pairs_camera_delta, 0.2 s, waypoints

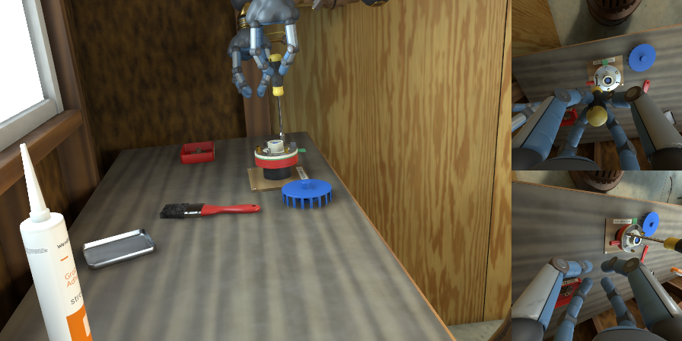R -5 -233 1419, 11 99 -11, -67 -1 -74, 30, tips 0 -25 179, 24 0 179, 0 25 179, -25 0 179. L 52 -258 1230, 8 94 32, 63 20 -75, 26, tips 0 23 177, 21 0 176, 0 -23 178, -22 0 177. Base. Camera 1383, -9 -94 -32

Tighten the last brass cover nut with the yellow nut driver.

R: position x=+0 y=+0 z=+0 grip=+1 thumb thumb_x=+0 thumb_y=+1 thumb_z=+0 index index_x=+0 index_y=+0 index_z=+0 middle middle_x=+0 middle_y=+0 middle_z=+0 ring ring_x=+0 ring_y=+0 ring_z=+0 | L: position x=+0 y=+0 z=+0 rotation rx=+1.9 ry=+22.2 rz=+7.5 grip=-15 thumb thumb_x=+0 thumb_y=-13 thumb_z=-7 index index_x=-16 index_y=+1 index_z=-9 middle middle_x=+0 middle_y=+20 middle_z=-11 ring ring_x=+19 ring_y=+0 ring_z=-11 | base forward=+0 left=+0 turn_left=+0.0
